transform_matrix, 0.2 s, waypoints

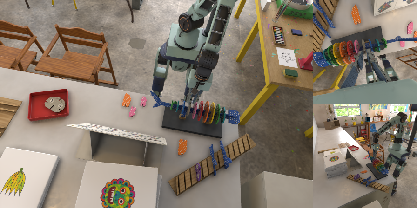R 470 62 206, 0 0 -100, -2 -100 0, 15. Base. Camera 1120 -94 1100, -55 -1 -83, -15 98 9
matrix: 1.000 -0.020 0.002 0.470 -0.020 -1.000 -0.004 0.062 0.002 0.004 -1.000 0.206; gripper: 0.015
base: 0.000 0.000 0.000

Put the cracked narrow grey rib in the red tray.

matrix: 1.000 -0.015 0.003 0.469 -0.015 -1.000 -0.003 0.061 0.003 0.003 -1.000 0.175
